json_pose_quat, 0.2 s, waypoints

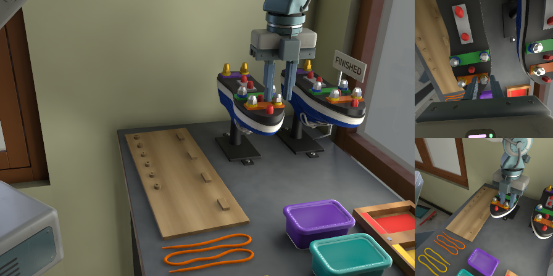R 609 -238 954, 1 -1 -100, 69 -72 2, 27. Base. Camera -107 -527 1229, 76 47 -44, 54 -84 3
{"arm": {"position": [0.609, -0.238, 0.954], "rotation": [0.008, 0.928, 0.372, 0.000], "gripper": 0.027}, "base": [0.000, 0.000, 0.000]}

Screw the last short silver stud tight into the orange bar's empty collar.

{"arm": {"position": [0.610, -0.238, 0.954], "rotation": [0.009, 0.811, 0.585, -0.002]}}
